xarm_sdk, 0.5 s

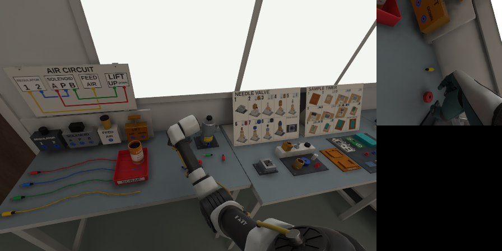R 610 -396 53, 3 -42 -91, 100 6 0, 25, tips 15 19 124, 15 75 125, 6 43 75, -10 40 67, -21 39 60. Base. Head -33 35. Camera 96 -52 624, 65 -44 -62, -54 -84 3
arm.set_servo_cartesian([610.5, -396.4, 52.6, 179.8, 25.1, 93.4])
arm.set_gripper_position(224)
arm.move_thumb(15.3, 18.8, 124.0)
arm.move_index(15.5, 74.9, 124.9)
arm.move_middle(5.8, 43.1, 74.7)
arm.move_ring(-9.9, 40.3, 66.8)
arm.move_little(-21.4, 38.9, 60.2)
base.move(0.0, 0.0, 0.0)
head.move(-32.9, 35.1)

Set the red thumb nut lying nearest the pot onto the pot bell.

arm.set_servo_cartesian([611.1, -397.6, 26.2, 179.8, 25.1, 93.5])
arm.set_gripper_position(168)
arm.move_thumb(15.3, 20.8, 124.0)
arm.move_index(15.5, 72.9, 124.9)
arm.move_middle(5.8, 43.1, 73.7)
arm.move_ring(-9.9, 40.2, 66.8)
arm.move_little(-21.4, 38.9, 59.2)
